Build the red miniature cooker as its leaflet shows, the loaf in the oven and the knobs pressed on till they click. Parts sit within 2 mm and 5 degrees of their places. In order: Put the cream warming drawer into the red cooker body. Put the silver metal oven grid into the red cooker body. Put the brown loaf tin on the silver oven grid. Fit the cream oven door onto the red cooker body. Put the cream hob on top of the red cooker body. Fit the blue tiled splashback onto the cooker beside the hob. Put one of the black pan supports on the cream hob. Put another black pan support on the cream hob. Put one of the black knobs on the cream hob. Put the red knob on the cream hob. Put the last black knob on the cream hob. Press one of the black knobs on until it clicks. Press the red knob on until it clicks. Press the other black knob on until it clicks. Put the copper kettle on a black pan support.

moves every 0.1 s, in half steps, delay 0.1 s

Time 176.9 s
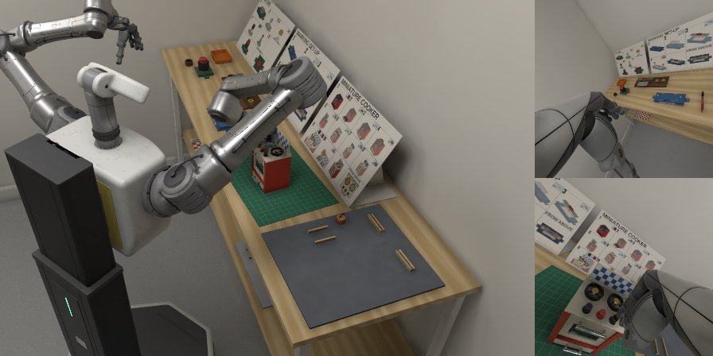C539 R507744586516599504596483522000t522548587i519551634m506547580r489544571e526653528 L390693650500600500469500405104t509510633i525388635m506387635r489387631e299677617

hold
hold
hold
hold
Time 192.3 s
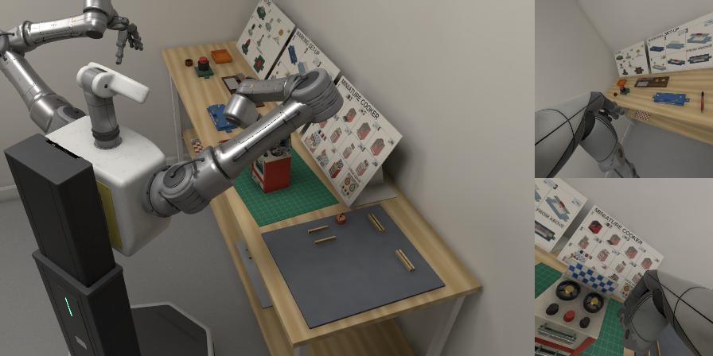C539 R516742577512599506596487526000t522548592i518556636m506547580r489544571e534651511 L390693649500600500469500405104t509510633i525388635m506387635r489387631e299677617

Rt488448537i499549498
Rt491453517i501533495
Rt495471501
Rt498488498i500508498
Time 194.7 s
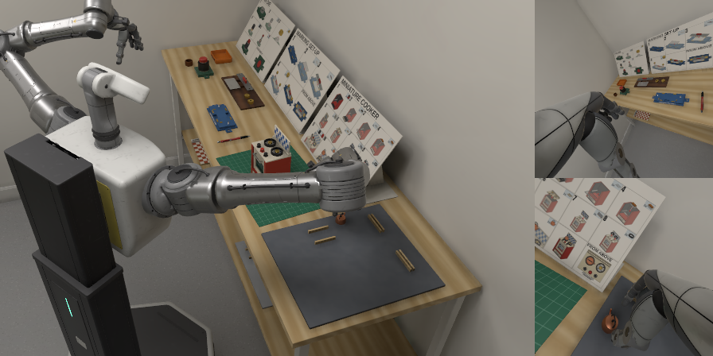C539 R569771543496599510592500539028t513519634i516580635m506547580r489543571e544674454 L390693649500600500469500405104t509510633i525388635m506387635r489387631e299677617

Rt501502500i500501500m500500501r500500501
Rm500500501r500500501
Ri500501500
R498498501
hold
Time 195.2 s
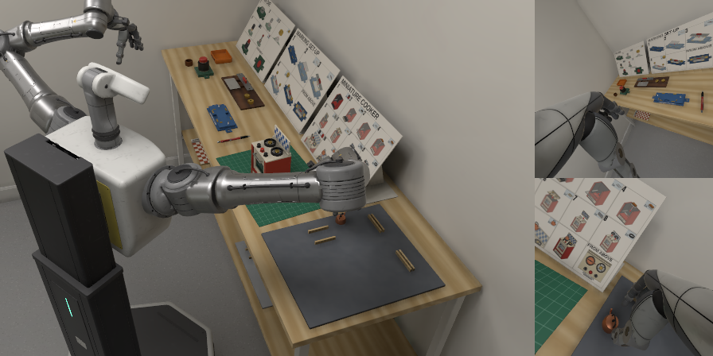C539 R569771543496599510592500539026t514521634i516580635m507547580r489544572e544674455 L390693649500600500469500405104t509510633i525388635m506387635r489387631e299677617

hold
hold
R497512499500498500500
R496526502
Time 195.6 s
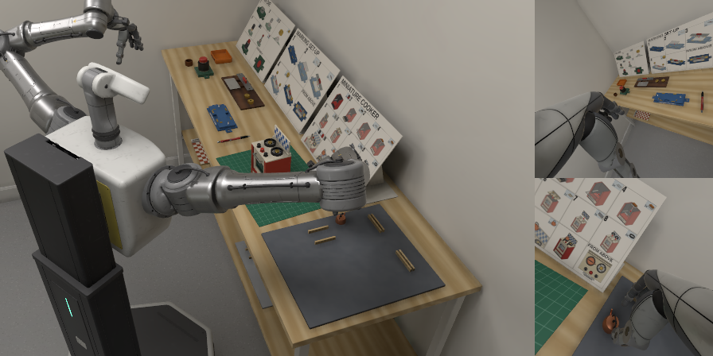C539 R569771544496599510592500540026t514521634i516580635m507547580r489544572e544674455 L390693649500600500469500405104t509510633i525388635m506387635r489387631e299677617

R496530502500498500500
R498528501
R498524501e507502523
R498522501
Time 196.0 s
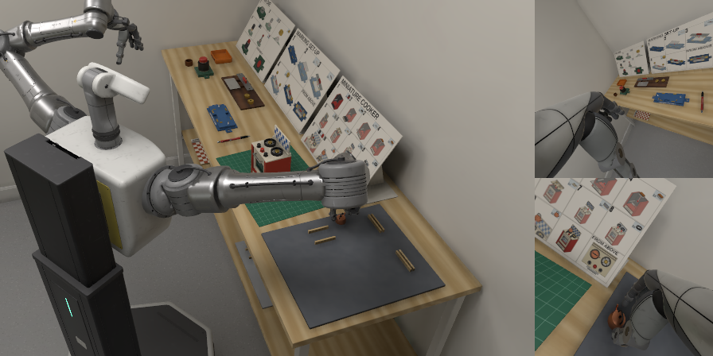C539 R569778544496599509591500541026t514521634i516580635m507547580r489544572e546676458 L390693649500600500469500405104t509510633i525388635m506387635r489387631e299677617

R498518501
R497514499
R497506499
hold
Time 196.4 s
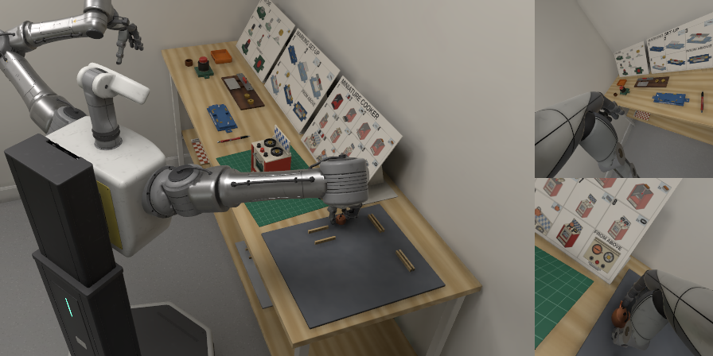C539 R568782545496599509591500541026t514521634i516580635m507547580r489544572e547676462 L390693649500600500469500405104t509510633i525388635m506387635r489387631e299677617

hold
Rt500501500i500499500
Rt501505500i500495500
Rt501508500i500492500
Rt501511500i500489500
Rt500503499i501495499m500500499r500500499
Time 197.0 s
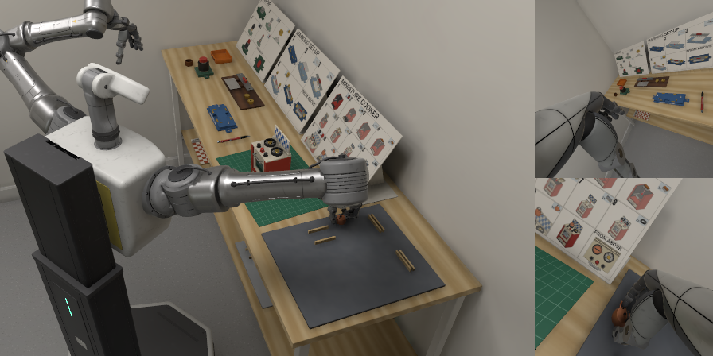C539 R568782545496599509591500541023t514523634i516579635m507547580r489544572e547676462 L390693649500600500469500405104t509510633i525388635m506387635r489387631e299677617

Rt500504499i501492498m500500497r500500497
Rt500504499m500500496
Rt500506499i500492499r500500497
Rt500506499m500500497r500500497
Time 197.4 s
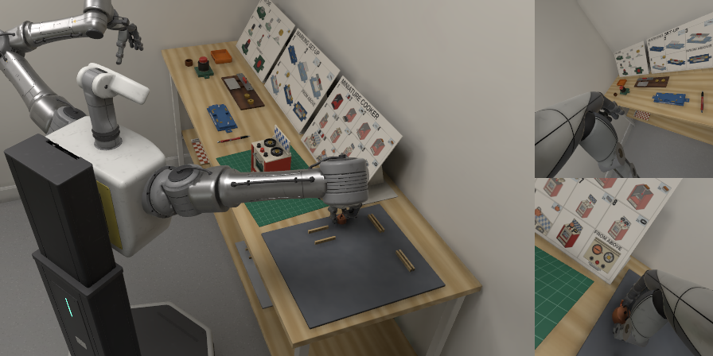C539 R568782545496599510591500541016t515528634i516575635m507547578r489544569e547677462 L390693649500600500469500405104t509510633i525388635m506387635r489387631e299677617

R498490496i501493499m500500497r500500497
R500478496t500506499m500500497r500500497
R500470496t500507499m500500497r500501497
R498470496
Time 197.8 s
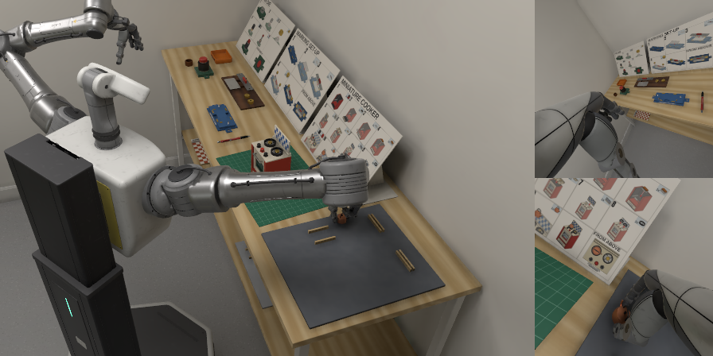C539 R569780544496599509591500541016t515528634i516574635m507547574r489544566e546676460 L390693649500600500469500405104t509510633i525388635m506387635r489387631e299677617

Rm500501498r500501498
R499494498500498500500
R499498498
hold
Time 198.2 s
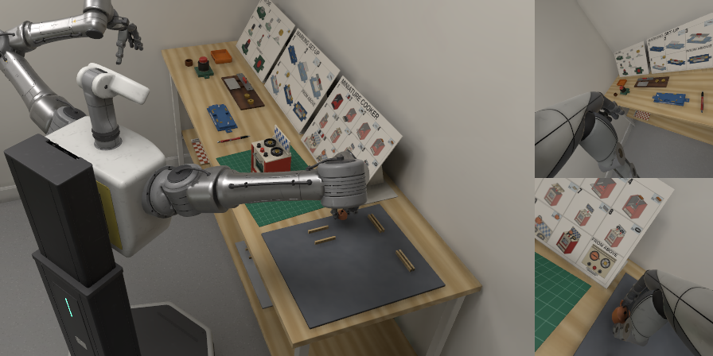C539 R568776544496599509591500541016t515528634i517574635m507548571r489545563e545675458 L390693649500600500469500405104t509510633i525388635m506387635r489387631e299677617

R496496500500502500500
R480486501500506500500
R462476505500512500500
R441460511500524500500
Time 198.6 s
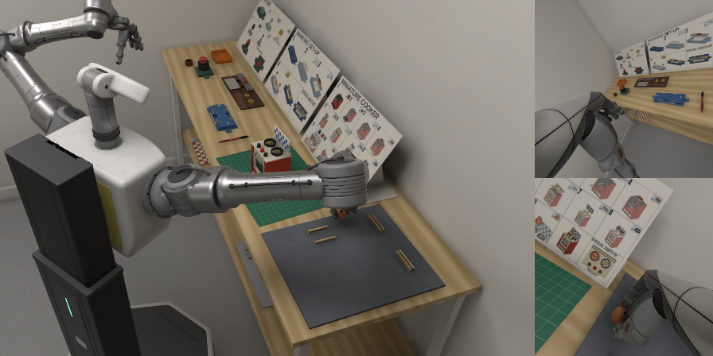C539 R568776544496599509592500540016t515528634i517574635m507548571r489545563e545675458 L390693649500600500469500405104t509510633i525388635m506387635r489387631e299677617

R426448517500536500500e503472547
R419444525498544501500
R419442531498550501500
R425444533498554501500
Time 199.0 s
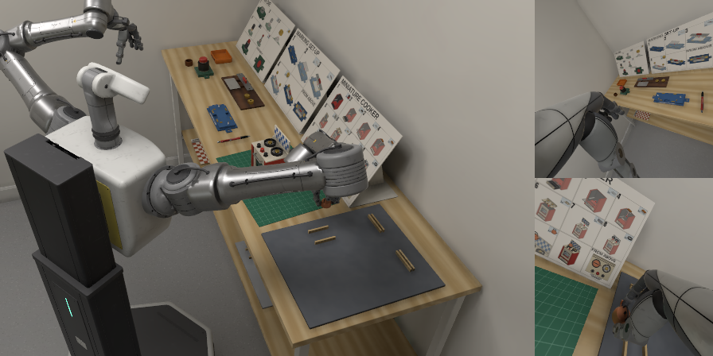C539 R552765548498599511599500515016t515528634i517574635m507548571r489545563e546669466 L390693649500600500469500405104t509510633i525388635m506387635r489387631e299676617

R430446535498558501500
R434448537498558501500e484466622
R435448541498558501500
R438450542498560501500
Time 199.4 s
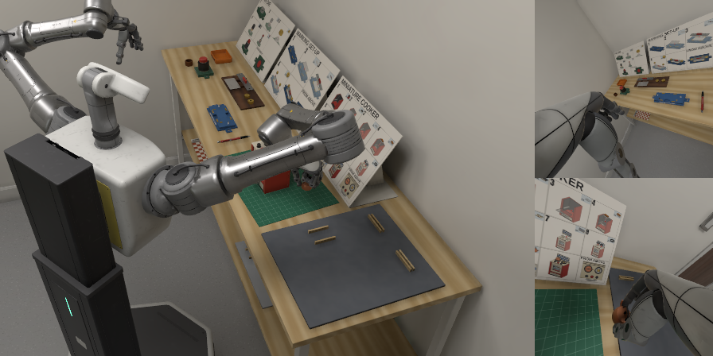C539 R537753555503599511596501473016t515528634i517574635m507548571r489545563e544662489 L390693649500600500469500405104t509510633i525388635m506387635r489387631e299677617

R439454544498560501500
R444456548498560501500
R445458552499560503500e456478591
R445460556501560502500e445470588
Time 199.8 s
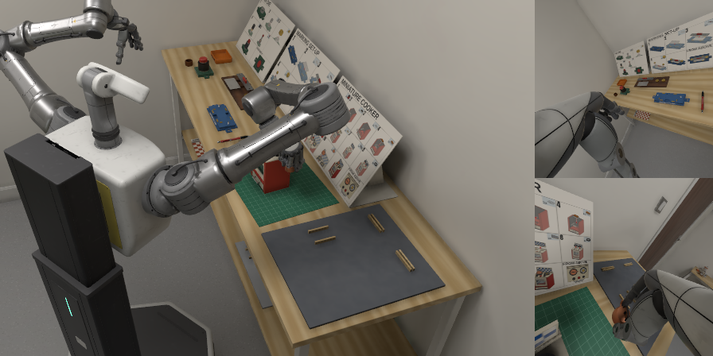C539 R524743565507599508575500433016t515528634i517574635m507548571r489545563e538659511 L390693649500600500469500405104t509510633i525388635m506387635r489387631e299677617

R448462562500560500500e442474585
R452468571501558502500e442484585
R457476579503556501500e450504583
R468494588503554501500e458530586
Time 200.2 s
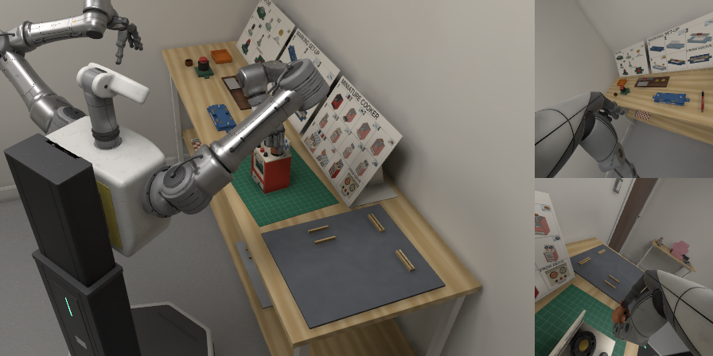C539 R513735579510599504538500407016t515528634i517574635m507548571r489545563e525653529 L390693649500600500469500405104t509510633i525388635m506387635r489387631e299677617

R480514590503548501500
R495530580503540501500
R507538564503530501500
R510534542503518501500
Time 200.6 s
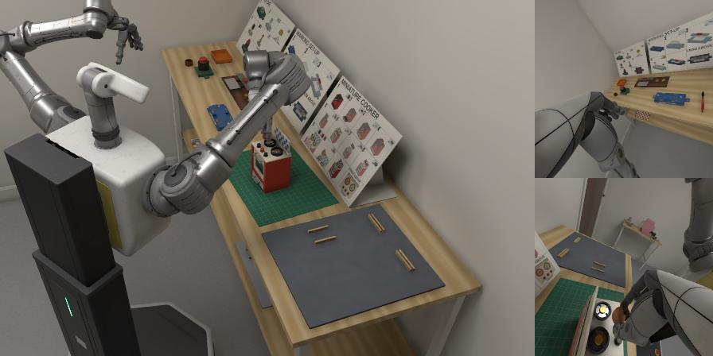C539 R508737598510599500502500400016t515528634i517574635m507548571r489545563e517661546 L390693650500600500469500405104t509510633i525388635m506387635r489387631e299677617

R509524522502510499500
R504512509504504498500
hold
R501498497
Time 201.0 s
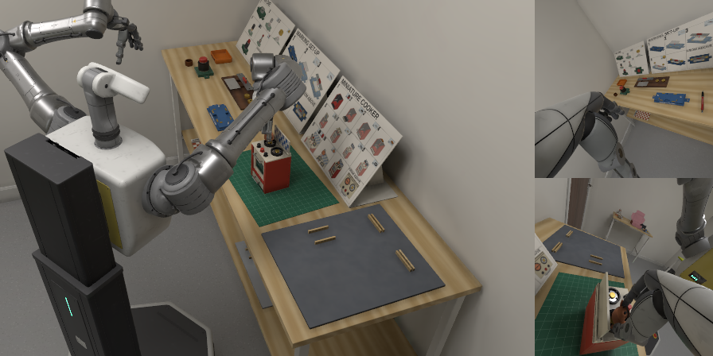C539 R510743604511599500492500400016t515528634i517574635m507548571r489545563e515668552 L390693649500600500469500405104t509510633i525388635m506387635r489387631e299677617

hold
hold
hold
R502498495
hold
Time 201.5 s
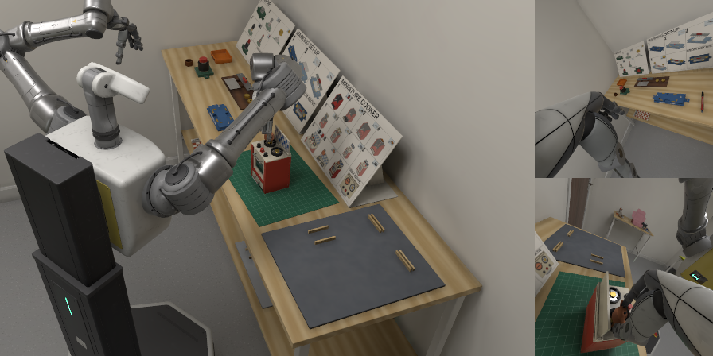C539 R510743604511599501492501400016t515528634i517574635m507548571r489545563e515668551 L390693649500600500469500405104t509510633i525388635m506387635r489387631e299677617

hold
hold
R500500496502502499500t502507499i500494499r500501500
R502502495504502498500t503507499
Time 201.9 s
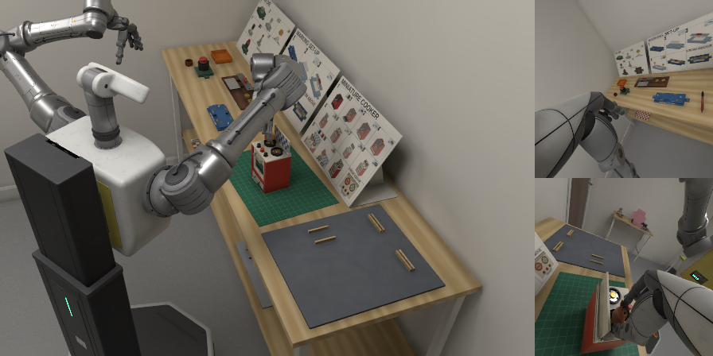C539 R510743604511599501492502400016t515528634i517574635m507548571r489545563e516668551 L390693649500600500469500405104t509510633i525388635m506387635r489387631e299677617

R502504495504502498500t502507499
R501504497t503507499
R501506497t503506499
R502508499t503506499
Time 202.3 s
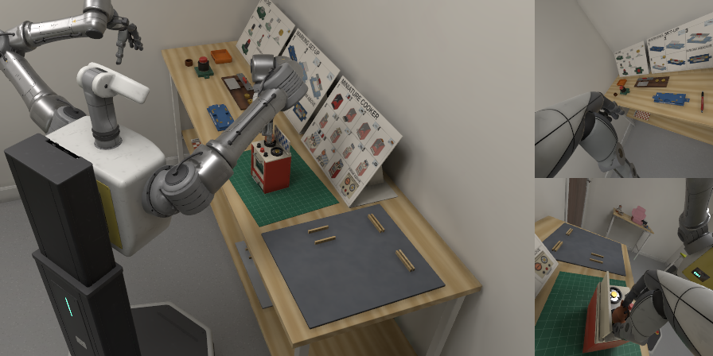C539 R510744604512599502491503400016t515529634i516575636m507548571r489546563e516668550 L390693649500600500469500405104t509510633i525388635m506387635r489387631e299677617

R502508499t503506499
R501508497t503506499
Rt503506499
Rt503506499
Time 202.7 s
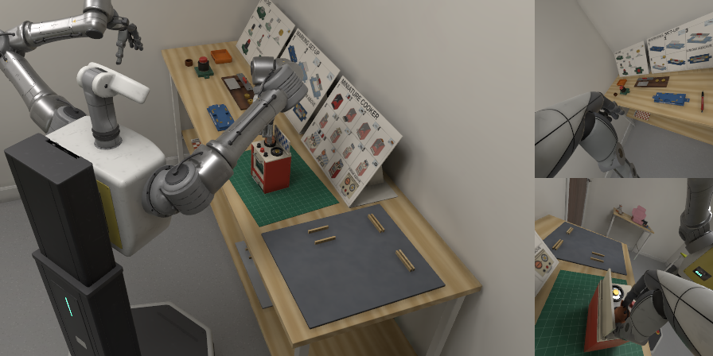C539 R510746604512599502491503400016t515529634i516575636m507548571r489546563e517669551 L390693649500600500469500405104t509510633i525388635m506387635r489387631e299677617

Rt503506499
hold
Rt502505499i501495499
Rt500502500i500498500
Rt500499500i500501500
hold
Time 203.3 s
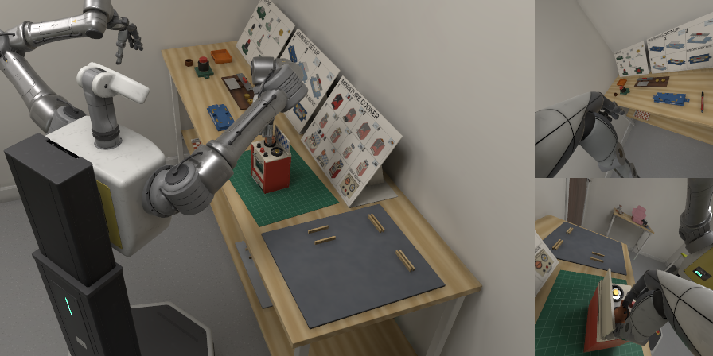C539 R510746604512599502491503400017t515528634i516575636m507548571r489546563e517669551 L390693649500600500469500405104t509510633i525388635m506387635r489387631e299677617

Rt500499500i500501500
Rt500499500i500501500
Rt500497500i500503500
Rt499496500i500504500
Ri500502500m500500503r500499502
Rm500499506r500498505
R501496497m500500506r500499506
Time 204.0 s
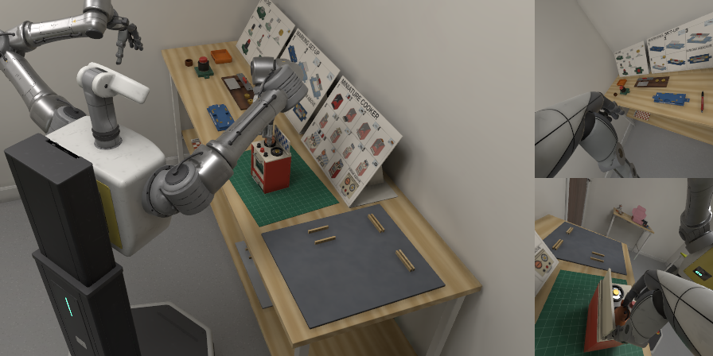C539 R510746604512599502491503400023t514524634i516580636m507548572r489546563e517669551 L390693649500600500469500405104t509510633i525388635m506387635r489387631e299677617

R500488496m500500505r500499506
R498476496
R496464496m500500502
R494456496t500499500m500500502
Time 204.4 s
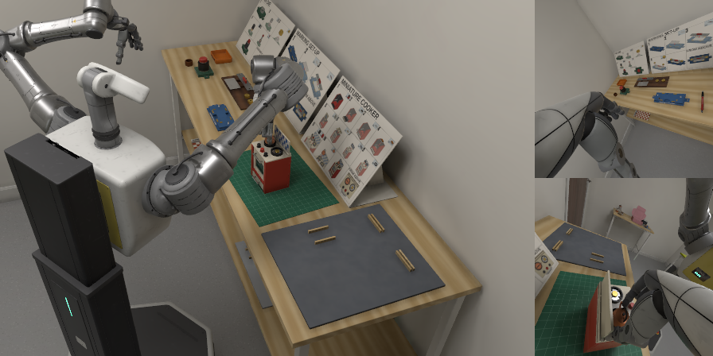C539 R510743604512599502491503400024t514523634i516579636m507547578r489544570e516668550 L390693649500600500469500405104t509510633i525388635m506387635r489387631e299677617

R491444491t499496500i500503500r500500501
R483434484t499492500i500507500
R463434458t498490500i500510500e495450471
R445440434t498489499i500511499
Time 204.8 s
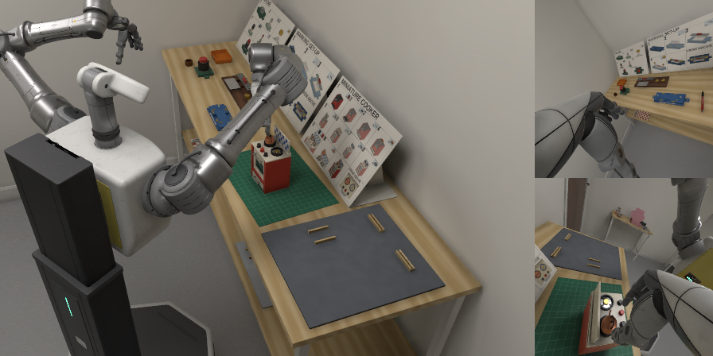C539 R508732603512599503491504400029t513520635i516582636m507547580r489544571e515662548 L390693650500600500469500405104t509510633i525388635m506387635r489387631e299677617

R442450428
R448462436i500504500
R463474453
R478484473
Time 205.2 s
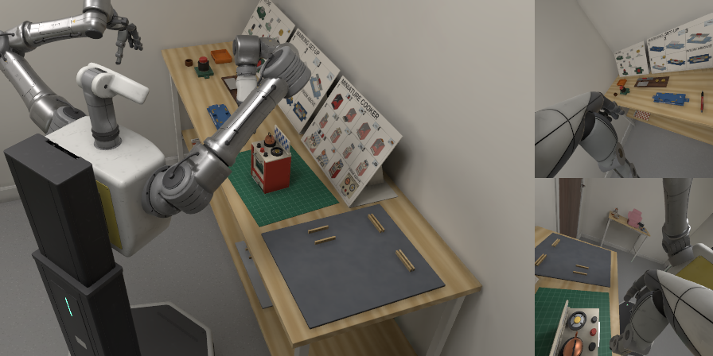C539 R497721590513599503491505400044t512510634i516593635m507547580r489544571e516650537 L389693649500600500469500405104t509510633i525388635m506387635r489387631e299677617

R489492487
hold
hold
hold
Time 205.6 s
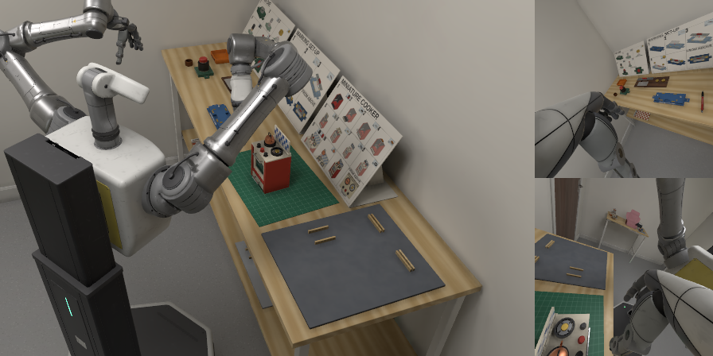C539 R493718586512599503491504400045t512509634i516593636m507547580r489544571e517648535 L390693650500600500469500405104t509510633i525388635m506387635r489387631e299677617

R513510509t500504501i500498500
R528522529498500501500t501507501i500494500
R545528554496502502500t501510501i500491500e491538545
R557532570496504502500t501508500i500489500e486548556
